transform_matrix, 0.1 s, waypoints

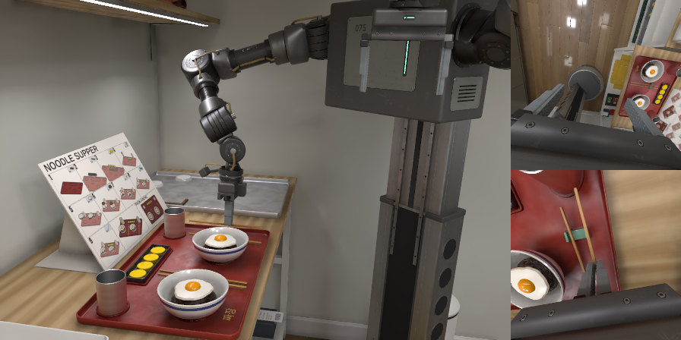R 370 -290 854, 8 5 -100, -69 -72 -10, 5. L 359 237 1273, 0 0 -100, 66 -75 0, 110. Base. Camera 979 696 1324, -56 -79 -26, -82 57 2
right matrix: 0.718 -0.691 0.084 0.370 -0.695 -0.717 0.053 -0.290 0.023 -0.097 -0.995 0.854; gripper: 0.005
left matrix: 0.750 0.661 -0.001 0.359 0.661 -0.750 -0.003 0.237 -0.002 0.001 -1.000 1.273; gripper: 0.110
base: 0.000 0.000 0.000

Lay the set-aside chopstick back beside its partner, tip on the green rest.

right matrix: 0.719 -0.663 0.209 0.374 -0.693 -0.707 0.143 -0.275 0.053 -0.248 -0.967 0.851; gripper: 0.006
left matrix: 0.750 0.662 0.003 0.359 0.662 -0.750 0.002 0.237 0.003 0.001 -1.000 1.274
